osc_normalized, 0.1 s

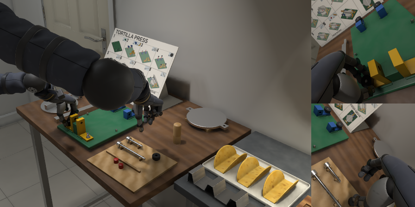R 509 -250 133, 0 0 -100, 91 42 0, 36, tips 15 21 124, 24 73 125, 6 72 125, -10 40 67, -22 39 59. L 399 73 47, 0 1 -100, -97 -23 0, 17, tips 21 -29 124, 24 -65 126, 5 -58 124, -10 -40 61, -21 -40 55. Base. Camera -103 -989 699, 59 66 -46, 75 -66 0

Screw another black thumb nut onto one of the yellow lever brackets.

[0.000, 0.000, 0.000, 0.000, 0.000, 0.000, 0.25, 0.000, 0.000, 0.000, 0.000, 0.000, 0.000, 0.000, 0.000, 0.000, 0.000, 0.000, 0.000, 0.000, 0.000, 0.000, 0.004, -0.001, 0.003, -0.004, -0.004, -0.275, 1.00, -0.003, -0.020, -0.013, -0.002, 0.010, -0.007, 0.000, 0.000, 0.000, 0.000, 0.000, -0.006, -0.003, 0.005, -0.008, 0.000, 0.000, 0.000]
